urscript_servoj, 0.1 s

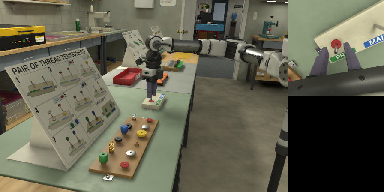R joints 85 92 -86 95 -88 93 -137, 668 -329 58, 1 0 -100, -54 -84 0, 32. Torso joints 563. Camera 781 711 399, -7 -94 -32, -100 7 3
servoj([1.4859, 1.6078, -1.5086, 1.6581, -1.5351, 1.6173, -2.3933])
rq_move(180)
set_torso([0.563])

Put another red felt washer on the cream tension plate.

servoj([1.4599, 1.6522, -1.4660, 1.6874, -1.4795, 1.6604, -2.3402])
rq_move(167)
